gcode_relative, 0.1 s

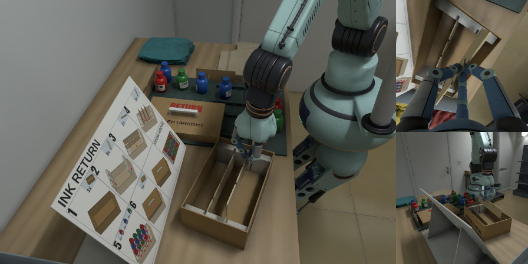R 271 401 152, 4 -2 -100, -97 24 -4, 1, tips 0 -9 147, 6 5 146, -7 5 146. Base. Camera 304 931 732, 13 -71 -69, -98 -17 -1

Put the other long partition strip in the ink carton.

G91 G1 X-0.8 Y0.4 Z-4.6 A-0.2 B0.2 C0.0 S0.0
